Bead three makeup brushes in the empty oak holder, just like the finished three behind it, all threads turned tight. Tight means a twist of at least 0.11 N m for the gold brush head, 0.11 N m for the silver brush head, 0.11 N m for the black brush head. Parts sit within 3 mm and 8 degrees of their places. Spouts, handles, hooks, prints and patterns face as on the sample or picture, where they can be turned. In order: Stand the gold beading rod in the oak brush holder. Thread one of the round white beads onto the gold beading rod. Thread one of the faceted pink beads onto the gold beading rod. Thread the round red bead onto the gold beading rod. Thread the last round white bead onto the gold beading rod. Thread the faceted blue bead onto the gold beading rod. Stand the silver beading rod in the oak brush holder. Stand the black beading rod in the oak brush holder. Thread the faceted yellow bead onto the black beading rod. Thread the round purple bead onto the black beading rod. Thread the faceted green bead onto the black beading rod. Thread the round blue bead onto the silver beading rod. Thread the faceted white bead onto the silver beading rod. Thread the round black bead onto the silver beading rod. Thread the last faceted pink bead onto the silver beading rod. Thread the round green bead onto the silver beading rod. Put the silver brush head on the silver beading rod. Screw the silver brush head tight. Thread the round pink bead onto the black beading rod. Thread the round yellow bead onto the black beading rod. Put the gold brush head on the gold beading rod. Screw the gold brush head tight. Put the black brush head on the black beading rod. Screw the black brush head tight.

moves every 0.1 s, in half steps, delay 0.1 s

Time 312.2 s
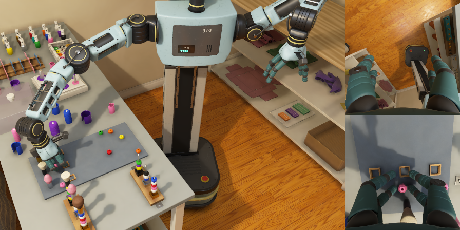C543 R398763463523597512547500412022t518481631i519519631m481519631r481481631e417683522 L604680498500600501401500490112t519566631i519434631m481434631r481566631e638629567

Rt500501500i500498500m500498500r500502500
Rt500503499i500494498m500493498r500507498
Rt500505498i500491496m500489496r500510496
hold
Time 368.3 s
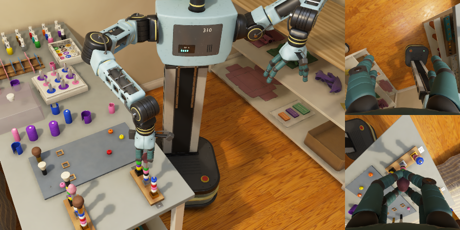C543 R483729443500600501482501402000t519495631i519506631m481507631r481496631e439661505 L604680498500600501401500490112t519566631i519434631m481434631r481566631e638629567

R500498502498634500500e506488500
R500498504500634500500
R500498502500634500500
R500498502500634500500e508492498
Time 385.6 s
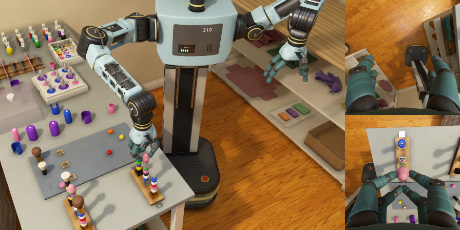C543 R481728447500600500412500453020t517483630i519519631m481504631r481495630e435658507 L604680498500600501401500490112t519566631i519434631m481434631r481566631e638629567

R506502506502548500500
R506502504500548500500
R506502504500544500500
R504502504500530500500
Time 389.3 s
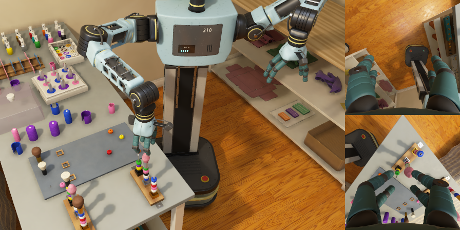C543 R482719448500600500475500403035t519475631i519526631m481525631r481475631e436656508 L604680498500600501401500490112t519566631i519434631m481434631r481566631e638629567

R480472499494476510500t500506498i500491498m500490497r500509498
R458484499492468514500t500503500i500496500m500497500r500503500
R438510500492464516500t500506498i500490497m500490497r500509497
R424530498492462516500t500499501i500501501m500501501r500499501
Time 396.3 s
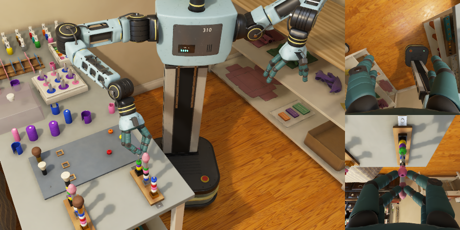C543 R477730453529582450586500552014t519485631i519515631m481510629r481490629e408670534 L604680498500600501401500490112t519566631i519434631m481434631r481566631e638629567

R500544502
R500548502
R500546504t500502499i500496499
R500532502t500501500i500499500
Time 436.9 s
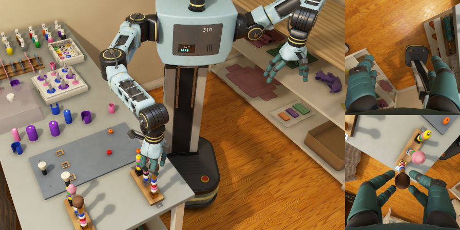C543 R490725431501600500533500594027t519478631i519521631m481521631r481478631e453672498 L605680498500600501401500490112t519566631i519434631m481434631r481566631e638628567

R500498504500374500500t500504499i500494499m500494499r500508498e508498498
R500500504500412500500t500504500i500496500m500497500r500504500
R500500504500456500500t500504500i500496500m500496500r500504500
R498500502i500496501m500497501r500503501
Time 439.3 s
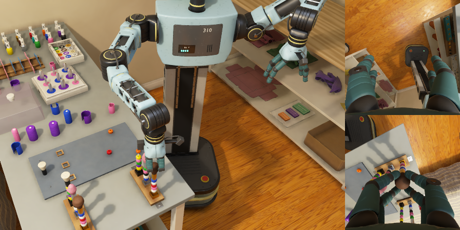C543 R490725431499600500505500400008t519488630i519512630m481511630r481489630e454673498 L605680498500600501401500490112t519566631i519434631m481434631r481566631e638628567

R498500502500634498500e504498500
R500500504500634500500
R498498504500634500500
R500498502500634500500
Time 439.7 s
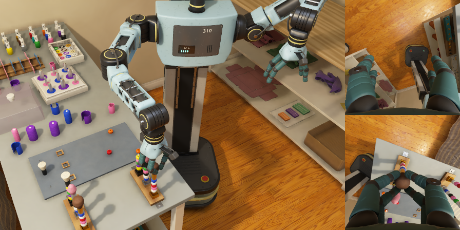C543 R490725431500600501429500430008t519488630i519512630m481511630r481489630e454672498 L605680498500600501401500490112t519566631i519434631m481434631r481566631e638629567

R498500502500636500500
R500500504500634500500e502496500
R500498504500634500500
R498498502500634500500
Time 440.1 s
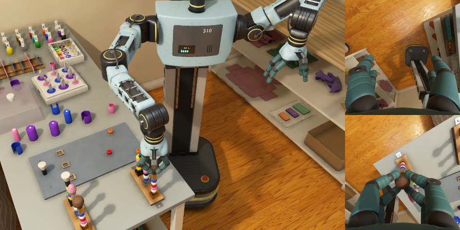C543 R490725431501600501400500505008t519488630i519512630m481511630r481489630e454673498 L605680498500600501401500490112t519566631i519434631m481434631r481566631e638629567

R498500502500628500500t500504499i500492497m500494498r500507497
R498498502500588500500t500501499i500497499m500498499r500502499
R500498504500544500500t500499500i500501500m500501500r500499500
Rt500497500i500503500m500503500r500497500
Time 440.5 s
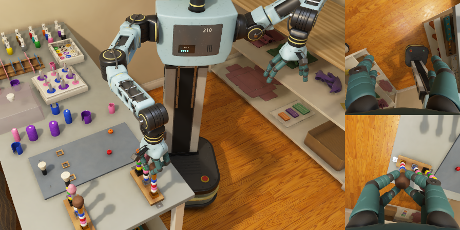C543 R490725431501600500426500567009t519488630i519512630m481511630r481488630e453673498 L605680498500600501401500490112t519566631i519434631m481434631r481566631e638628567

Rt500495500i500505500m500505500r500495500
Rt500492500i500508500m500509500r500491500
Rt499493501i500509501m500509501r500491501
Ri500505501m500505501r500495501
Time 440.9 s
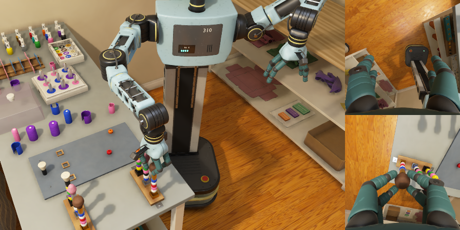C543 R490725431501600500428500569022t519481630i519519631m481518630r481481630e453673498 L605680498500600501401500490112t519566631i519434631m481434631r481566631e638628567

Rt500499501
hold
Ri500499500
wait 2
R498500502500454500500
R498500502500408500500e508498498
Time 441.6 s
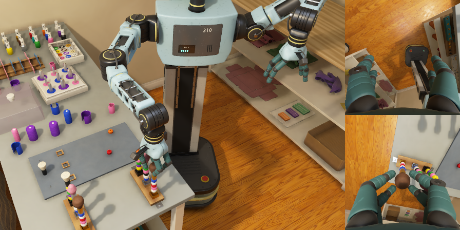C543 R490725431501600500426500568027t519479631i519522631m481521631r481478631e453673498 L605680498500600501401500490112t519566631i519434631m481434631r481566631e638628567

R498500502500376500500
R498498504498368500500
R500498504498366500500
R498498504500366500500e506496500
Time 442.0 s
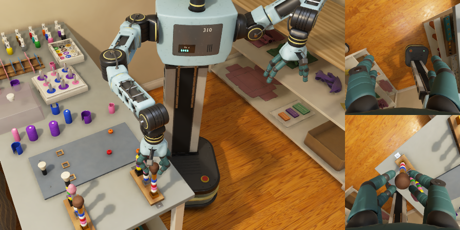C543 R490725431500600500400500500027t519479631i519521631m481521631r481478631e454673498 L605680498500600501401500490112t519566631i519434631m481434631r481566631e638628567

R500500502500366500500
R498498502500366500500
R500498502500366500500
R498500504500366500500
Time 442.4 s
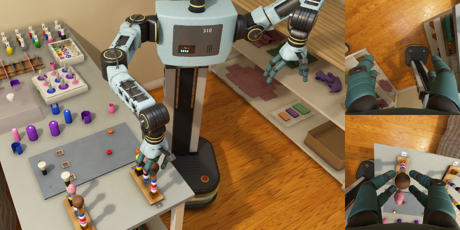C543 R490725431500600500433500426027t519479631i519521631m481521631r481478631e454672498 L605680498500600501401500490112t519566631i519434631m481434631r481566631e638629567

R498500504500366500500e504498498
R498498502500366500500
R498498502500366500500
R500500502500366500500
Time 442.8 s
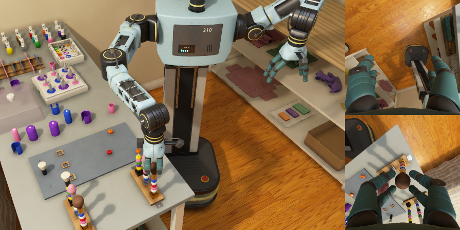C543 R490725431499600500509500400027t519479631i519521631m481521631r481478631e454672498 L604680498500600501401500490112t519566631i519434631m481434631r481566631e638628567

R500500502500366500500e504500500
R500498504500366500500
R498498504500366500500
R498498504500366500500
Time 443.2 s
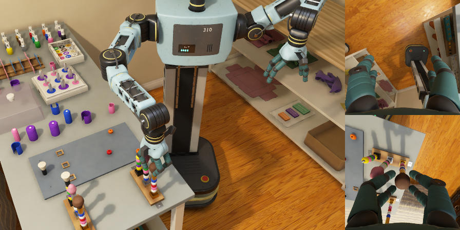C543 R490725431500600500580500440027t519479631i519521631m481521631r481478631e453672498 L605680498500600501401500490112t519566631i519434631m481434631r481566631e638628567

R500500502500366500500e506498498 Le498502496
R500500502500366500500
R500500502500366500500
R498498502500366500500
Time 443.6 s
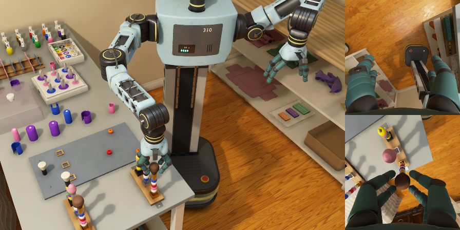C543 R490725431500600500598500519027t519479631i519521631m481521631r481478631e453672498 L605680498500600501401500490112t519566631i519434631m481434631r481566631e638628567

R498498504500366500500e504496500
R498498504500366500500
R500498502500366500500
R500498502500366500500t500507500i500493500m500495501r500506500
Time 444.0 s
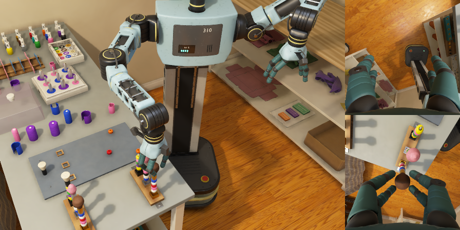C543 R490725431500600500552500586027t519479631i519521631m481521631r481478631e453672498 L604680498500600501401500490112t519566631i519434631m481434631r481566631e638629567

R500500502498366500500t500504499i500496499m500497500r500504499
R498500502498372500500t500509497i500486495m500487496r500514495e502498500
R498500502498412500500t500505500i500495500m500495500r500505500
R498498502500456500500t500503501m500497501
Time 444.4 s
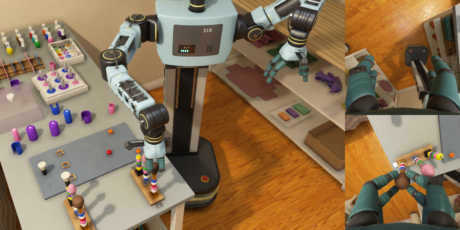C543 R490725431500600500474500597011t519486630i519513629m481514630r481486629e453673498 L605680498500600501401500490112t519566631i519434631m481434631r481566631e638629567

Rt500501499i500497499m500497499r500503499
R498500504500506500500t500508495i500483491m500484492r500516492
R498502502500544500500t500516491i500473484m500474485r500526485
R498500502500584500500i500474485m500476486r500526485
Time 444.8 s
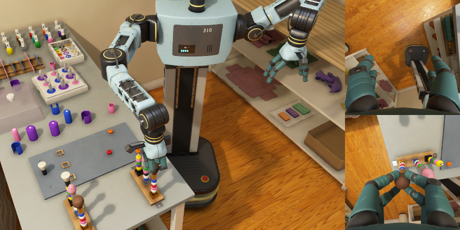C543 R490725431500600500467500594005t519489629i519510629m481510629r481488629e453672498 L605680498500600501401500490112t519566631i519434631m481434631r481566631e638629567

R498500502500612500500i500478487r500524486
R498500504500622500500
R498500504500624500500e504498498
R500500502500626500500
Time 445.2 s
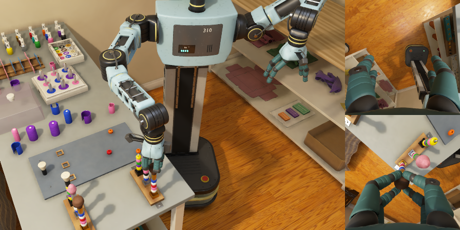C543 R490725431500600500533500595000t520492627i519508628m481508628r481489629e453673498 L605680498500600501401500490112t519566631i519434631m481434631r481566631e638629567

R500498502500626500500
R500498502500626500500
R498498502500624500500e506498498
R498498504500624500500
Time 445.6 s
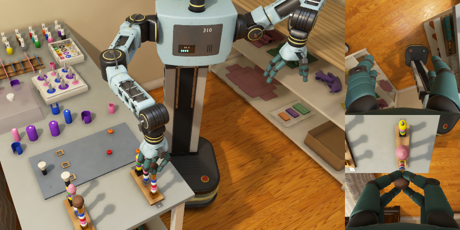C543 R490725430500600500590500544000t520492627i519508628m481508628r481489629e453673498 L605680498500600501401500490112t519566631i519434631m481434631r481566631e638629567

R498498504500624500500
R498498504500626500500
R500500502500626500500e506496498 Le496500496
R500500502500626500500
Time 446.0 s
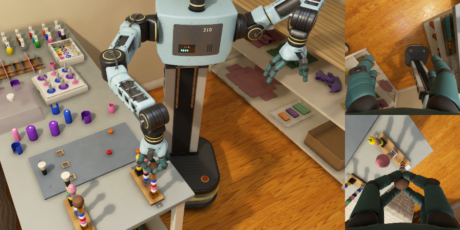C543 R490725431500600500595500469000t520492627i519508628m481508628r481489629e453673498 L604680498500600501401500490112t519566631i519434631m481434631r481566631e638628567

R498498502500624500500
R498498502500624500500
R498498502500624500500
R498498504500626500500e504498500
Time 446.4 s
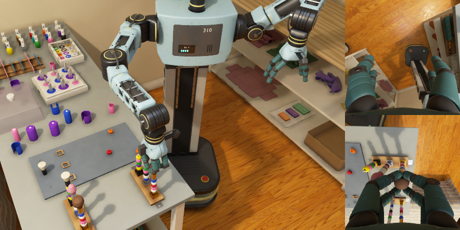C543 R490725430500600500546501411000t520492627i519508628m481508628r481489629e454672498 L605680498500600501401500490112t519566631i519434631m481434631r481566631e638628567

R498498504500626500500
R498498504498626500500
R500498504498624500500
R498498504500624500500
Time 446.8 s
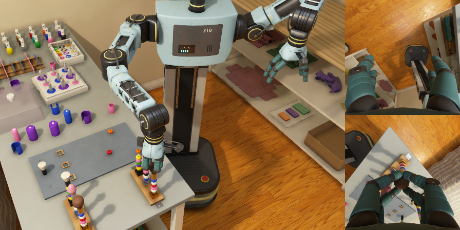C543 R490725430500600500470500405000t520492627i519508628m481508628r481489629e454672498 L605680498500600501401500490112t519566631i519434631m481434631r481566631e638629567

R498498502500626500500e506496500
R500498502500626500500
R500498502500626500500
R500498504500624500500
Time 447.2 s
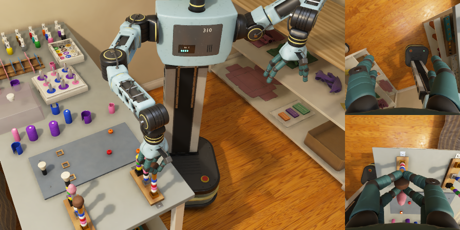C543 R490725430500600501412500453000t520492627i519507628m481508628r481489629e454672498 L604680498500600501401500490112t519566631i519434631m481434631r481566631e638628567

R498498504500626500500
R498498504500618500500e502498500
R498498502500582500500
R500498502500542500500
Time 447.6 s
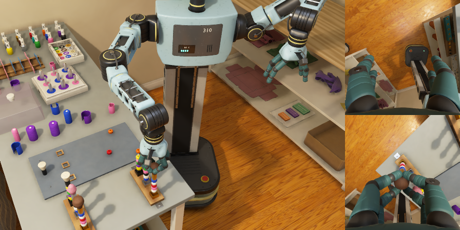C543 R490725431500600501403500525000t520492627i519507628m481508628r481490629e454673498 L604680498500600501401500490112t519566631i519434631m481434631r481566631e638628567

R500498502
hold
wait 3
Rt499508496i500482490m500482490r500520489
Rt499498500i500496497m500495497r500507496
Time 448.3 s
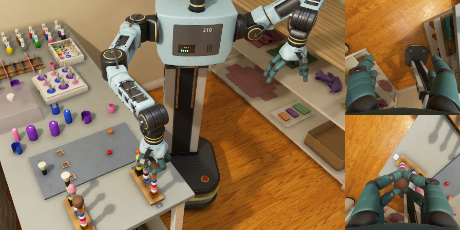C543 R490725430501600501406500535000t520492627i519507628m481508628r481490628e454672498 L604680498500600501401500490112t519566631i519434631m481434631r481566631e638628567

Rt499487503i500512502m500511502r500492501
Rt499483504i500518503m500517503r500486502
Rt499483504i500519504m500518504r500484503
Rt499492501i500514502m500513502r500489502
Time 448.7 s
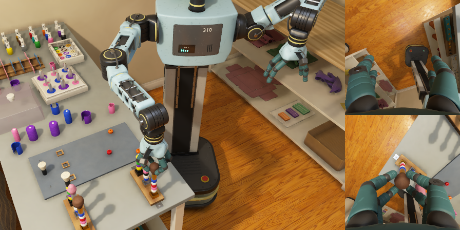C543 R490725430501600501406500535024t519479630i519519630m481519630r481481630e454672498 L605680498500600501401500490112t519566631i519434631m481434631r481566631e638628567

Rt500498500i500505501m500505501r500496501
Rt500501500i500500499m500500499
Ri500498500m500499500r500501500
Rm500499500
hold
R498496504
R498488504
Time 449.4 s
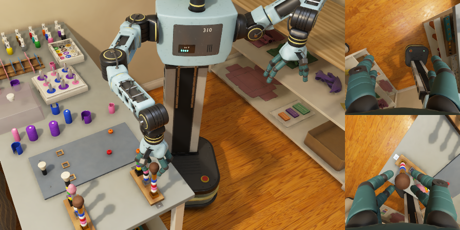C543 R490725430501600501406500535034t519475631i519525631m481525631r481475631e454672498 L605680498500600501401500490112t519566631i519434631m481434631r481566631e638628567

R498476502
R500466502
R500464504
R500472504500476500500
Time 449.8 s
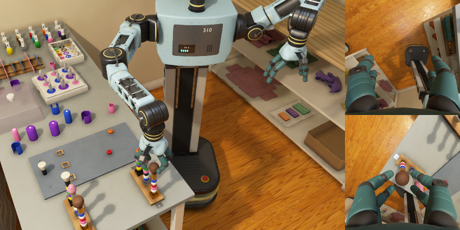C543 R490721430501600501406500535034t519475631i519525631m481525631r481475631e454671498 L604680498500600501401500490112t519566631i519434631m481434631r481566631e638628567

R498484502500436500500
R498492502500402500500
R498498502500384500500e508496498
R500498504498380500500
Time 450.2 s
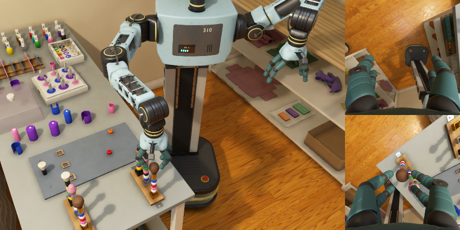C543 R490718430500600501400500495034t519475631i519525631m481525631r481475631e454670498 L605680498500600501401500490112t519566631i519434631m481434631r481566631e638628567

R500498504498378500500
R498500504500378500500
R498500502500378500500
R498500502500402500500
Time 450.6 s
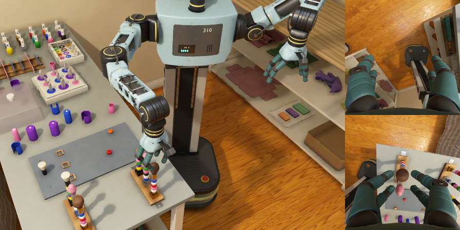C543 R490718431500600500431500428034t519475631i519525631m481525631r481475631e454670498 L605680498500600501401500490112t519566631i519434631m481434631r481566631e638628567

R500498502500442500500
hold
hold
hold
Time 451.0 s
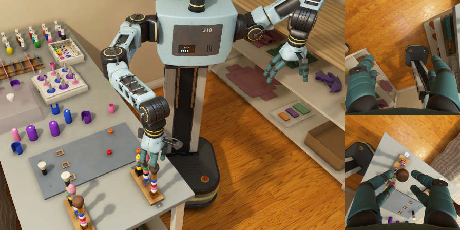C543 R490718430500600500460500408034t519475631i519525631m481525631r481475631e454670498 L605680498500600501401500490112t519566631i519434631m481434631r481566631e638628567

R476500507500500502500i500501500r500499500e484494506
R450500513502500504500e468492509
R415500520504502506500
R393500527504502508500
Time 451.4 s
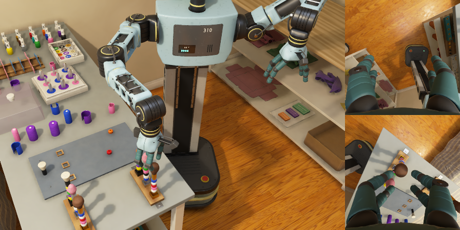C543 R485718432498600501460500408035t519475631i519526631m481525631r481474631e452669499 L605680498499600501401500490112t519566631i519434631m481434631r481566631e638628567

R377500531506502508500
R373500531506502510500
R371500531506504510500
R371500531506504510500
